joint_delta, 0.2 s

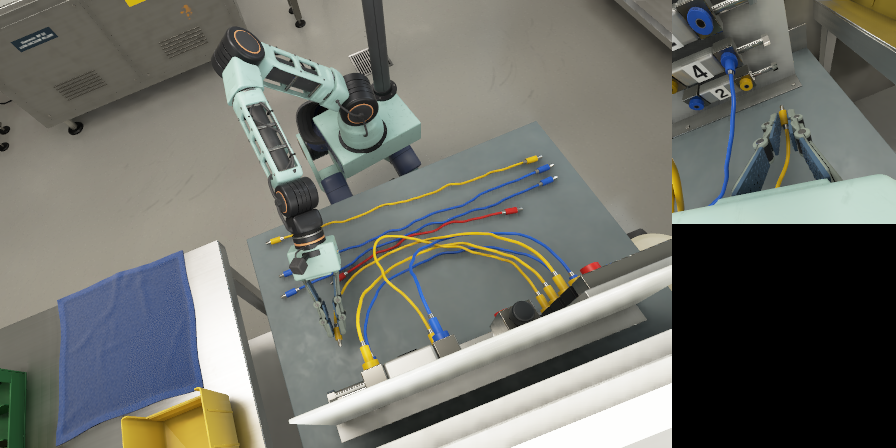R joints -76 -40 -93 110 -67 26 32, 555 -329 79, 74 -21 -64, -28 -96 -1, 13. Torso joints 89. Camera 803 -270 934, -47 5 -88, 45 87 -19

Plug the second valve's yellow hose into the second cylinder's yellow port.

R441432497450513533409487
